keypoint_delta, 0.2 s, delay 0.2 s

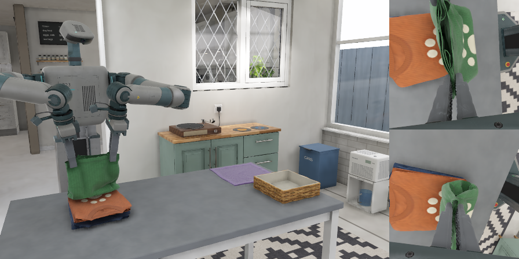R -451 326 1089, -1 96 26, -50 -23 83, 7. L -324 326 1159, -20 97 16, -45 -24 86, 8. Base. Camera 517, 0 19 98, 100 1 0

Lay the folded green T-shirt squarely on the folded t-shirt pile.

R519525467489497518494496510 L518525467495495510490496518 B500500500
